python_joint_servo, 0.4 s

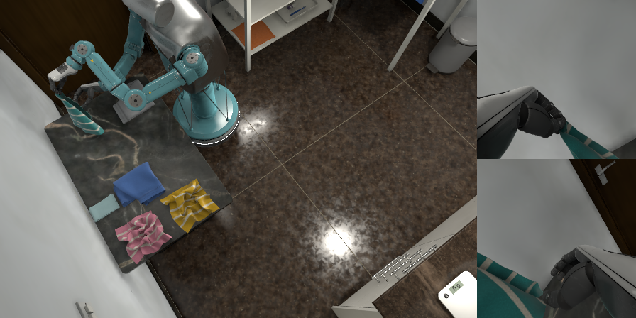R joints 33 6 -43 106 -44 -69 143, 620 -62 890, 86 46 -21, 45 -89 -9, 32, tips 15 23 124, 21 70 126, 4 71 125. L joints 94 1 -53 89 8 -103 56, 645 9 1122, 50 7 -87, -86 -12 -50, 0, tips 15 -47 123, 22 -51 126, 4 -43 124. Torso joints 209. Base. Camera 483 1157 2409, -20 -31 -93, -81 59 -3
right.servo_j([0.574, 0.101, -0.752, 1.843, -0.761, -1.202, 2.488])
right.gripper.move(0.032)
right.move_thumb(0.015, 0.023, 0.124)
right.move_index(0.021, 0.070, 0.126)
right.move_middle(0.004, 0.071, 0.125)
left.servo_j([1.644, 0.010, -0.929, 1.558, 0.137, -1.805, 0.978])
left.gripper.move(0.000)
left.move_thumb(0.015, -0.047, 0.123)
left.move_index(0.022, -0.051, 0.126)
left.move_middle(0.004, -0.043, 0.124)
torso.move(0.209)
base.move(0.000, 0.000, 0.000)

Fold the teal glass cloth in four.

right.servo_j([0.602, 0.069, -0.750, 1.770, -0.771, -1.178, 2.504])
right.move_middle(0.004, 0.070, 0.125)
left.move_thumb(0.021, -0.078, 0.104)
left.move_index(0.018, -0.026, 0.112)
left.move_middle(0.006, -0.034, 0.118)
